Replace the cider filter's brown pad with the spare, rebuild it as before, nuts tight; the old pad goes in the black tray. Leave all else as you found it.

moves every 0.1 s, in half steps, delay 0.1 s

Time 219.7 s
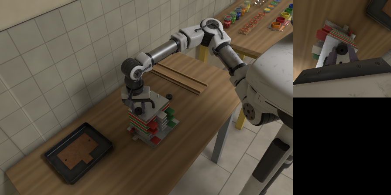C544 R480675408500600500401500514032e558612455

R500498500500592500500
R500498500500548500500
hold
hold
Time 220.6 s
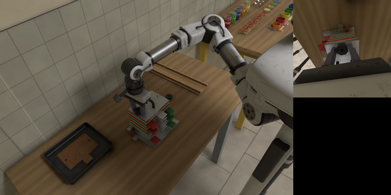C544 R480675408500600500421500561045e559607453

hold
R500500500500492500500
R500500500500452500500
R500500500500408500500
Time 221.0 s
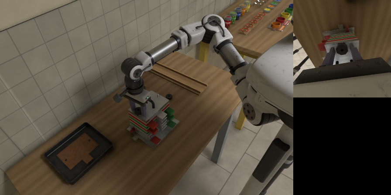C544 R480675408500600500420500560046e559607453

R500500500500386500500
R500500500500382500500
R502500499500382500500
R500500500500382500500e494538509
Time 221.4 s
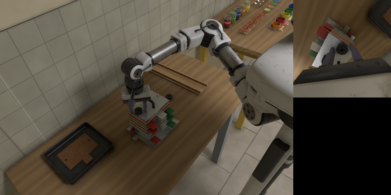C544 R480675408500600500402500480046e558613455

R500500500500382500500
R500502500500382500500
R500500500500380500500
R499500498500380500500
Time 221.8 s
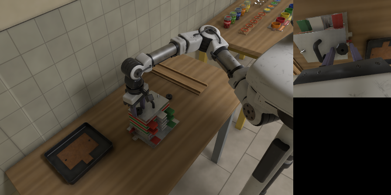C544 R480675408500600500451500413046e557620457

R500500500500382500500
R500500500500382500500
R500500500500382500500
R500500500500382500500e495530503
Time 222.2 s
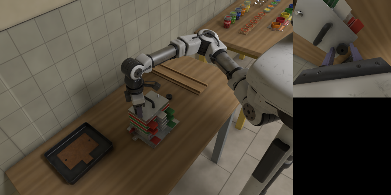C544 R480675408500600500523500403046e556625457

R500502500500380500500
R500500500500380500500
R500500500500382500500
R500500500499382498500
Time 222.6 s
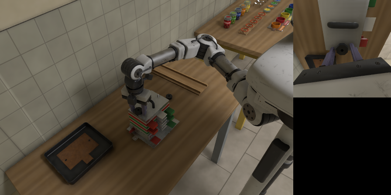C544 R480675408500600500589500454046e555630458

R500500500499382498500e502486499
R500500500500382500500
R500500500500382500500
R500500500498388501500
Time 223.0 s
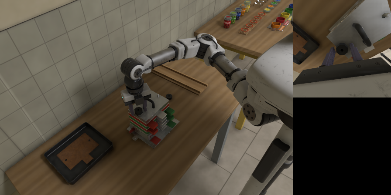C544 R480675408500600500593500537046e555629458

R500500500498428501500
R500500500500472500500
hold
R500500500
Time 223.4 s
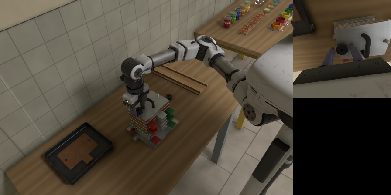C544 R480675408500600500561500579046e555632458

hold
hold
hold
R500502500
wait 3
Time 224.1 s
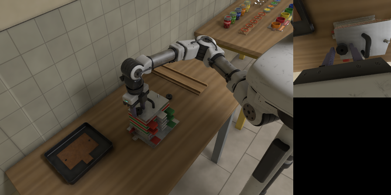C544 R480675408500600500561500579046e555632458

R500500500500500500476
hold
hold
hold
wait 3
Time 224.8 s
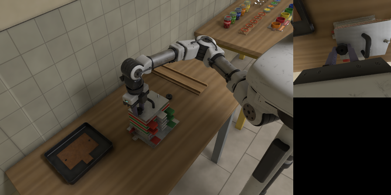C544 R480675408500600500561500579032e555632458

hold
R500500500500524500500
R500500500500570500500
R500500500500604500500
R500500500500614500500
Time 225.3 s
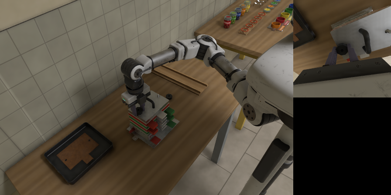C544 R480675408500600500577500564032e555631458

R501500502500616500500
R501500502500616500500
R501500502502616499500
R501500502502616499500
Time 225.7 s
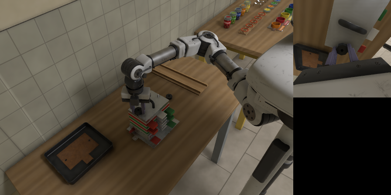C544 R480675408500600500599500486032e556626458

R503500501502616499500
R503498501499616498500e502480496
R503498501499616498500
R503498501499616498500
